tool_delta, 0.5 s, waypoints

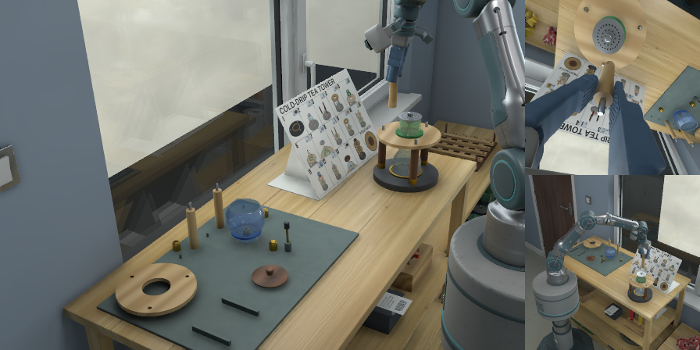R 350 614 1761, -13 99 7, -45 0 -89, 22. Base. Camera 946, -2 46 89, 100 4 0

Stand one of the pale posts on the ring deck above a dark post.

R577417504501501501478 B501501500
